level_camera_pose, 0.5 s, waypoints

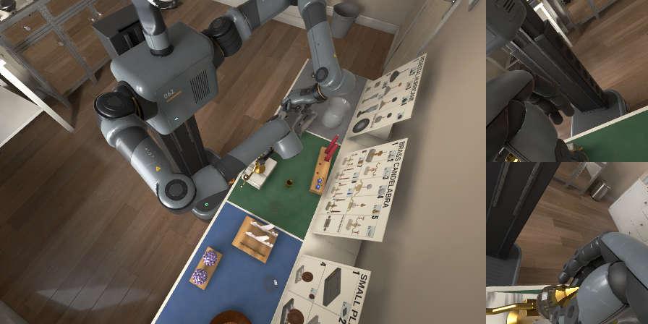R 74 803 453, -1 100 0, -44 0 90, 28, tips 16 24 124, 26 69 125, 6 68 124, -13 41 63. L 208 727 603, 0 100 1, 96 1 -28, 45, tips 17 -16 124, 26 -77 125, 6 -78 125, -13 -40 67. Base. Camera 996, 0 89 45, 100 0 0
R519701363499600500456500590028t500500500i500500500m500500500r500500500 L552682401500600501596501472045t500500500i500500500m500500500r500500500 B500500500

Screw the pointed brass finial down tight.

R518701363499600499453500588027i500499499r500499503 L552682401500600501596501472046
